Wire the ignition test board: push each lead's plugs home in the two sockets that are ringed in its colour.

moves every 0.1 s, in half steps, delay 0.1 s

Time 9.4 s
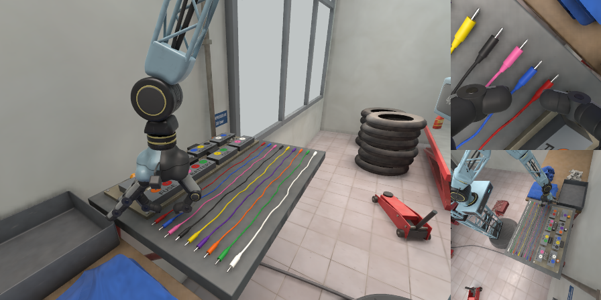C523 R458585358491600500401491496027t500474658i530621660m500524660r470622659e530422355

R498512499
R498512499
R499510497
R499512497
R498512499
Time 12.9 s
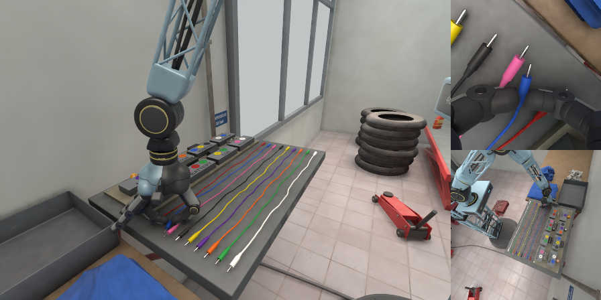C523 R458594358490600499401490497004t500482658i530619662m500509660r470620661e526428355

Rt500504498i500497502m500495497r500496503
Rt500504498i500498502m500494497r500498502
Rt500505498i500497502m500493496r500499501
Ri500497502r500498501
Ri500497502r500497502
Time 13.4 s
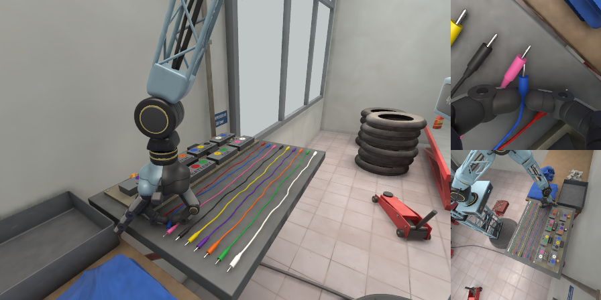C523 R458594358490600499401490497002t500483657i530612667m500509660r470612667e526428355

Ri500495503r500497502
Ri500495503r500495503
R500498500t500506497m500491495r500497502
R500482500t500508497i500497501m500488494r500499501
R501460503502500501500t500508496m500488493r500499500
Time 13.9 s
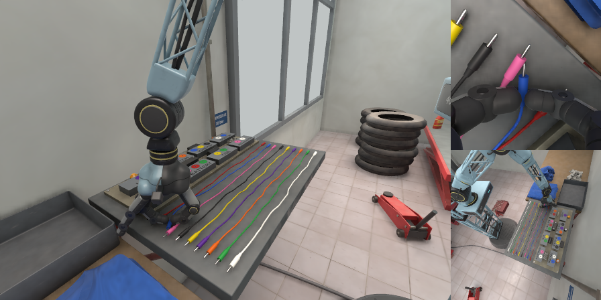C523 R458594358490600499401490497002t500483657i530606671m500509660r470607671e526428355

R501432514504500500500t500507497i500496502m500489494r500499500
R501412526505502498500t500506497i500494503m500491495r500500499
R502400545508504498500i500493504r500496502
R503400564513506498500t500507496m500489493r500494503
R503412580517506498500t500508495i500496502m500487492r500492504
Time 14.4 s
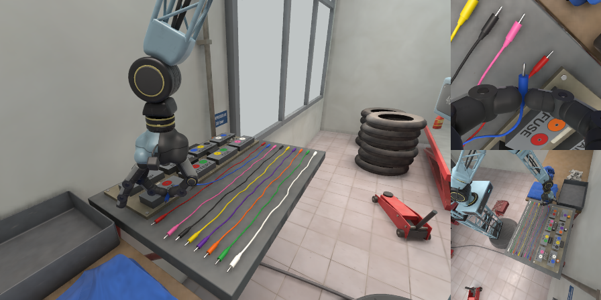C523 R458574365490599504400490498002t500484658i530599675m500509660r470605672e534416353

R504430594520506497500t500510495m500485491r500494503
R503454608524508495500t500511494m500483490r500495502
R505470618525510496500t500512493i500498500m500482488r500496502
R505484620526510494500
R505490620528510495500
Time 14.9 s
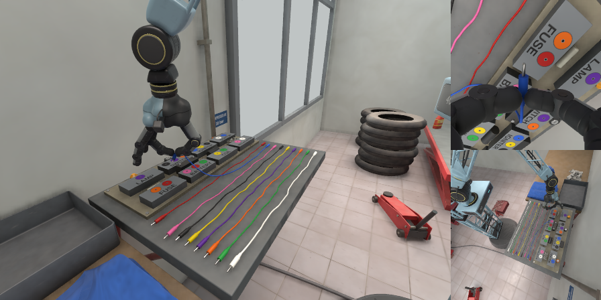C523 R459560391494597523400493504002t500484658i530595676m500509660r470596676e539409350

R504494622528510495500
R504496622528510495500
R504496622529510493500
R504496622529510493500
R504496622529512493500
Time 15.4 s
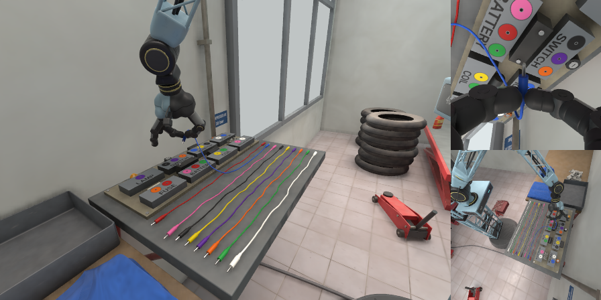C523 R461558423502590544401496512002t500484658i530594676m500509660r470595676e533416347

R504498622527510492500
R504500622527510492500
R505504620527510492500
R503524608526510494500
R503548589525510493500
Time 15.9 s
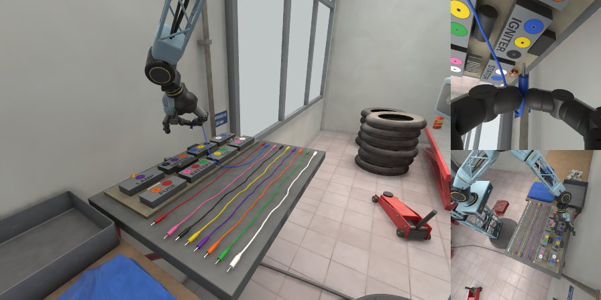C523 R463557454513577562402499521002t500484658i530594676m500509660r470595676e523431349

R502570561522508494500
R501580535516504495500
R501570514511502497500
R500554504
R500530500504500500500t500510493m500484489r500499500
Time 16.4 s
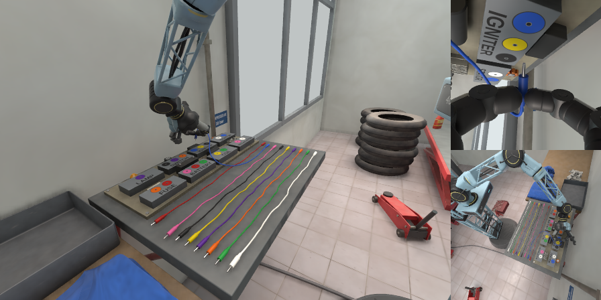C523 R463572466520568571404500527002t500484658i530594676m500509660r470595676e514455350

Rt500507496i500499501m500489493r500498501
Rt500505497m500491495r500499500
hold
Ri500501500
Ri500501500r500501500
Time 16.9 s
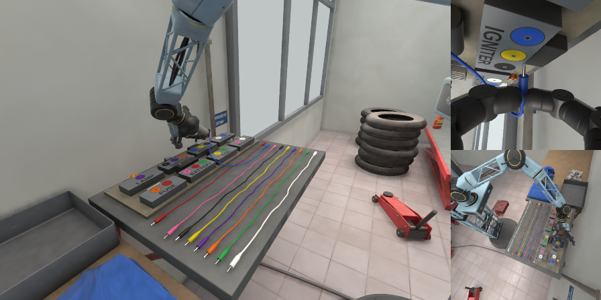C523 R463575466520567572404499527002t500484658i530593677m500509660r470593677e513459349

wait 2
R498504495
R495510488
R493516484
R494518485
R496516491
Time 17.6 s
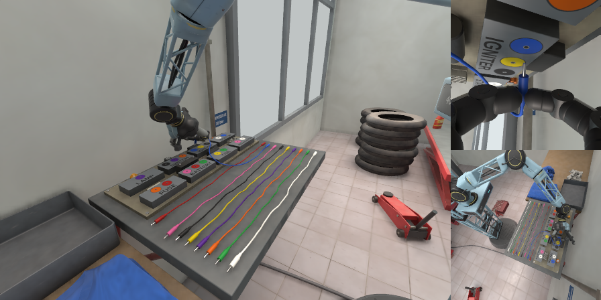C523 R462577464520567572404499527002t500484658i530595677m500509660r470594677e512460348

R498512495
R499510497498500499500
R499506497
R499504497
hold
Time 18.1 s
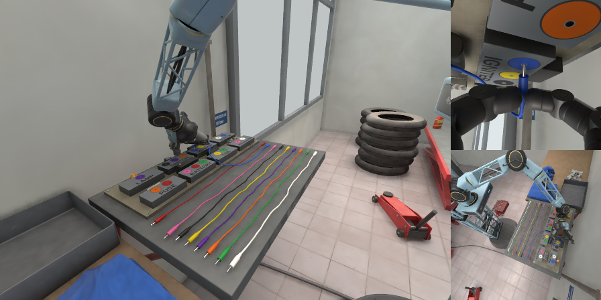C523 R461580462520567571404500527002t500484658i530595677m500509660r470594677e512462348

R499502497
R498500495t500507496m500489493
R498500492t500508495m500487492
R497498489497500501500t500509495m500486491
R496496486t500510494m500484489
